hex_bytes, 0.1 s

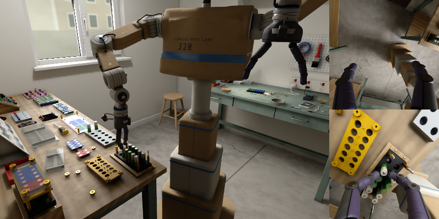R -187 485 809, -1 100 1, 19 -1 98, 20, tips 0 -19 145, 0 18 146. L 311 129 582, 0 100 0, -90 0 43, 126, tips 0 75 146, 0 -74 147. Base. Camera 1371, 0 36 93, 100 0 0

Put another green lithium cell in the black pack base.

88386374C8038028D2D4E8008008008008008007FD7FB800800800800000800800800800800800800800800
